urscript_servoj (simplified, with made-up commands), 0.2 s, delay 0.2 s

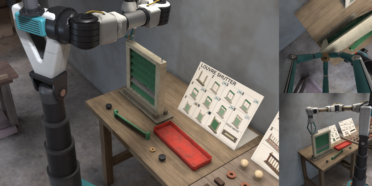R joints 85 19 -84 86 84 -93 -113, 626 -7 377, 0 0 -100, -100 0 0, 21, tips 0 -17 198, 14 9 198, -14 8 198. Torso joints 515. Base. Camera -870 -965 1206, 71 42 -56, 52 -86 0
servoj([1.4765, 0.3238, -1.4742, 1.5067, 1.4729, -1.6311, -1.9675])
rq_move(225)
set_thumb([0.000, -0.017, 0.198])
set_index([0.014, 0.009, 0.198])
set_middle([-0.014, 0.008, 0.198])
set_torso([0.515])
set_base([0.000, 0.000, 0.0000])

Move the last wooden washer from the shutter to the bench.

servoj([1.4872, 0.3387, -1.4837, 1.6873, 1.4961, -1.6401, -1.8004])
rq_move(246)
set_thumb([0.000, 0.001, 0.193])
set_index([-0.005, -0.006, 0.190])
set_middle([0.005, -0.005, 0.190])
set_torso([0.513])
set_base([0.000, 0.000, 0.0004])
